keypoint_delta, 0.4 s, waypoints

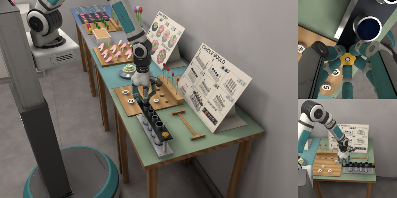R -29 687 1015, 0 100 0, -99 0 11, 22, tips 0 -19 147, 19 -7 146, 12 15 147, -11 16 147, -18 -6 146. Camera 799, 0 56 83, 100 0 0

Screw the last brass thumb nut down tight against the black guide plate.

R500492500505500501496501499t500499500i501500500m500501500r500501500l499500500
